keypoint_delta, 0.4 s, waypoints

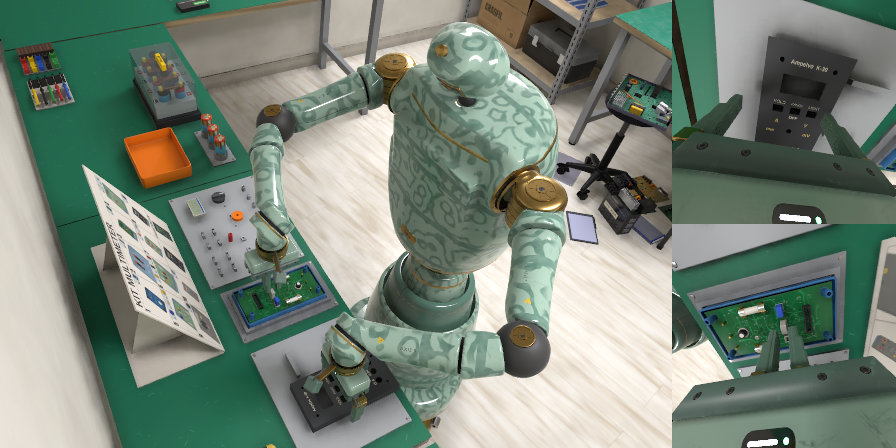R -62 1082 797, 0 100 0, -88 0 -48, 14. L 97 1098 548, 0 100 0, -48 0 88, 110. Base. Camera 1953, 6 73 68, 100 -8 0

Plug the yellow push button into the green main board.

R474483562503500503495500498 L500499501498501499500500500 B500500500
